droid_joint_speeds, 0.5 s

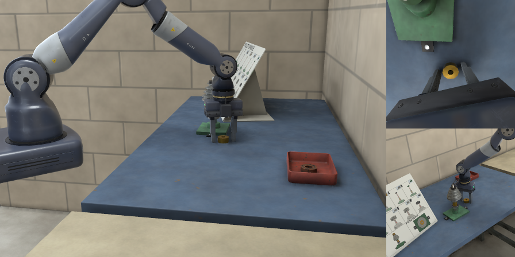R joints 21 56 69 0 54 -85, 570 -198 13, 1 -1 -100, 90 -43 1, 52. Torso joints 472. Base. Camera -176 -1168 382, 53 81 -27, 84 -55 -1

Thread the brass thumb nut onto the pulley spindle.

[0.00, -0.01, 0.01, 0.01, -0.01, -0.01, 1.00, 0.000, 0.000, 0.000, 0.000]
